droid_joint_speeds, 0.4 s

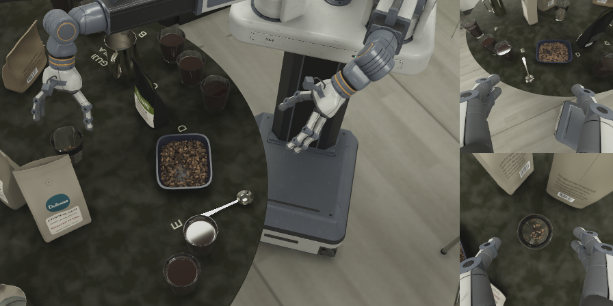R joints 43 98 222 15 -81 47, 612 -602 143, 38 0 -93, 0 -100 0, 116, tips 0 -67 145, 12 66 146, -12 65 146. L joints -9 106 31 34 -80 29, 554 -49 233, 31 -61 -73, -93 -35 -11, 116, tips 0 67 146, 12 -66 147, -12 -66 147. Torso joints 715. Camera 1418 -26 1297, -57 -11 -81, -24 97 4

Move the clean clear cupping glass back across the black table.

[0.02, 0.17, 0.006, 0.00, -0.17, 0.02, 0.08, 0.000, 0.000, 0.000, 0.000, 0.000, 0.000, 0.000, 0.000, 0.000, 0.00, 0.00, 0.000, 0.00, 0.00, 0.00, 0.08, 0.000, 0.000, 0.000, 0.000, 0.000, 0.000, 0.000, 0.000, 0.000, 0.000]
